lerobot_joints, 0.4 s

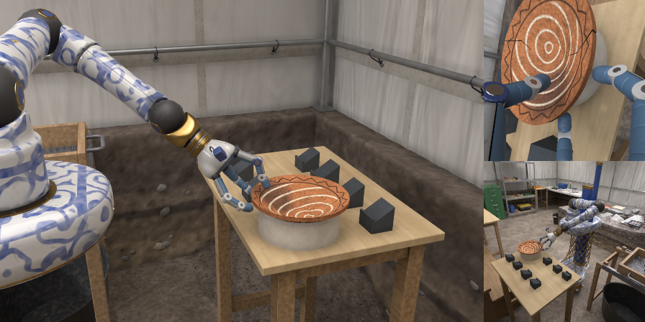R joints -84 77 -61 125 -47 -9 -46, 528 82 85, 67 -41 -62, -58 25 -78, 59, tips 0 -26 146, 38 22 146, -37 22 147. Torso joints 575. Base. Camera 231 -790 529, 27 89 -37, 96 -29 -1
{"j1.pos": -84.5, "j2.pos": 77.0, "j3.pos": -60.7, "j4.pos": 125.0, "j5.pos": -46.8, "j6.pos": -9.4, "j7.pos": -46.5, "grip.pos": 42, "thumb_x.pos": 0.0, "thumb_y.pos": -25.9, "thumb_z.pos": 145.9, "index_x.pos": 37.7, "index_y.pos": 21.6, "index_z.pos": 146.4, "middle_x.pos": -37.4, "middle_y.pos": 21.9, "middle_z.pos": 146.6, "t1.pos": 574.5, "forward.pos": 0.0, "left.pos": 0.0, "turn_left.pos": 0.0}

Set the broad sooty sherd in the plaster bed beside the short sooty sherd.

{"j1.pos": -85.6, "j2.pos": 76.9, "j3.pos": -60.6, "j4.pos": 125.8, "j5.pos": -46.4, "j6.pos": -9.3, "j7.pos": -46.3, "grip.pos": 51, "thumb_x.pos": 0.0, "thumb_y.pos": -46.9, "thumb_z.pos": 146.4, "index_x.pos": 40.9, "index_y.pos": 23.4, "index_z.pos": 146.5, "middle_x.pos": -40.7, "middle_y.pos": 23.3, "middle_z.pos": 146.6, "t1.pos": 574.5, "forward.pos": 0.1, "left.pos": 0.0, "turn_left.pos": 0.0}
